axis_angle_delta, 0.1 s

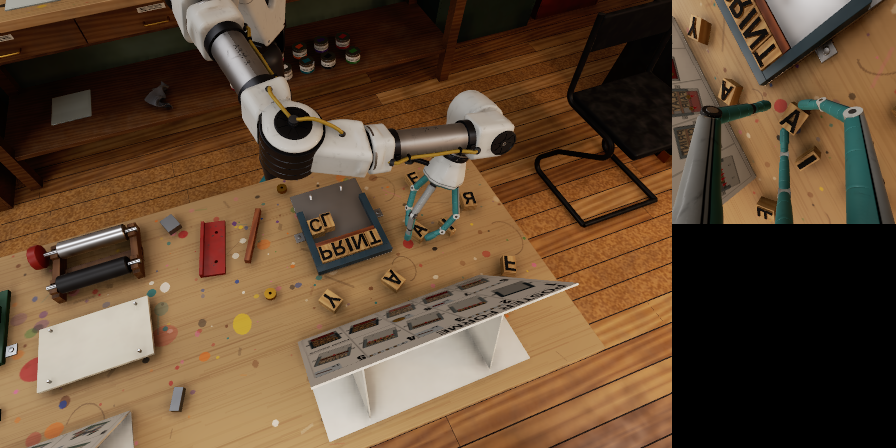R 540 -293 28, -14 -40 -91, 30 86 -42, 48, tips 0 -29 200, 27 16 200, -26 16 200. Base. Camera 596 -818 839, -24 49 -84, 91 40 -3

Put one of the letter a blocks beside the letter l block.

position: 0.0 0.0 2.0; gripper: 4.7; thumb: 0.0 0.0 0.0; index: -0.1 0.0 0.0; middle: 0.1 0.0 0.0
base: 0.0 0.0 0.0
